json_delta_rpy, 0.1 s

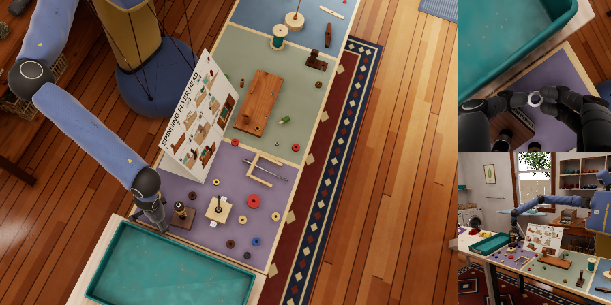R 804 -734 23, 0 0 -100, -93 37 0, 18, tips 0 -22 158, 15 17 159, -15 20 160. Base. Camera 1157 -827 1430, -20 30 -93, 78 63 3

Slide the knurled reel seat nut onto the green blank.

{"arm": {"position": {"x": -7.5, "y": 3.5, "z": 14.8}, "rotation": {"roll": 0.2, "pitch": -0.3, "yaw": 2.8}, "grip": 0.02, "index": {"index_x": 0.0, "index_y": -1.4, "index_z": 0.2}}}
